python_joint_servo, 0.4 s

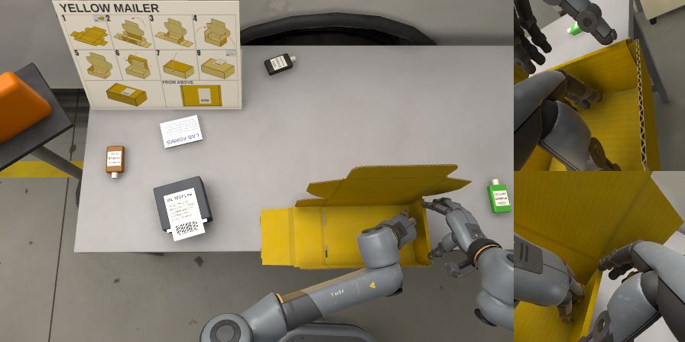R joints 37 64 -66 122 25 -58 87, 535 -127 100, -1 21 -98, 100 -5 -2, 96, tips 17 -13 122, 29 106 123, 6 107 125, -18 107 121. L joints 44 33 -70 98 45 -48 17, 515 -55 21, -5 1 -100, -54 84 3, 96, tips 17 13 122, 29 -102 125, 6 -106 125, -18 -107 121. Torso joints 678. Base. Camera 423 293 1014, 25 0 -97, 4 -100 1
right.servo_j([0.654, 1.116, -1.147, 2.125, 0.431, -1.006, 1.512])
right.gripper.move(0.096)
right.move_thumb(0.017, -0.013, 0.122)
right.move_index(0.029, 0.106, 0.123)
right.move_middle(0.006, 0.107, 0.125)
right.move_ring(-0.018, 0.107, 0.121)
left.servo_j([0.774, 0.577, -1.223, 1.702, 0.790, -0.829, 0.297])
left.gripper.move(0.096)
left.move_thumb(0.017, 0.013, 0.122)
left.move_index(0.029, -0.102, 0.125)
left.move_middle(0.006, -0.106, 0.125)
left.move_ring(-0.018, -0.107, 0.121)
torso.move(0.678)
base.move(0.000, 0.000, 0.000)

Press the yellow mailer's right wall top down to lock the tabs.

right.servo_j([0.643, 1.094, -1.168, 2.074, 0.444, -0.982, 1.479])
right.move_thumb(0.018, -0.013, 0.122)
left.servo_j([0.789, 0.559, -1.233, 1.671, 0.818, -0.852, 0.289])
left.move_index(0.029, -0.107, 0.123)
left.move_middle(0.006, -0.100, 0.127)
